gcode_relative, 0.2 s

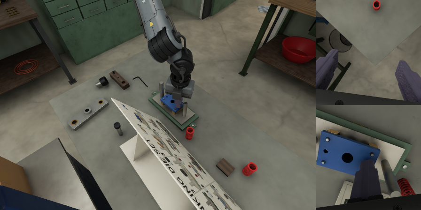R 211 -374 73, 0 0 -100, 25 97 0, 0. L 452 -9 308, 9 -14 -99, -97 20 -11, 94. Base. Camera 643 -398 627, -60 -9 -79, -8 100 -5

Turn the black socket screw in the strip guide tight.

T1 G91 G1 X0.1 Y0.5 Z-0.1 A-0.3 B-0.3 C-25.4 S0.0
